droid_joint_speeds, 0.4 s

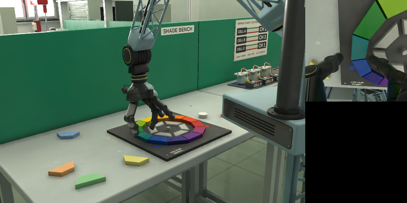R joints -71 40 -33 117 37 39 81, 447 395 55, -8 -4 -100, 36 -93 0, 57, tips 0 -41 176, 30 125 157, 0 39 178, -30 125 157. Torso joints 581. Base. Camera -628 779 496, 89 -35 -29, -37 -93 -3

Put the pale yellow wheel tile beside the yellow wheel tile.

[-0.38, -0.12, 0.09, 0.14, -0.13, -0.23, -0.18, 0.63, 0.000, 0.000, 0.000, 0.000, 0.000, 0.000, 0.000, 0.000, 0.000, 0.000, 0.000, 0.000, 0.000, 0.000, 0.000, 0.000]
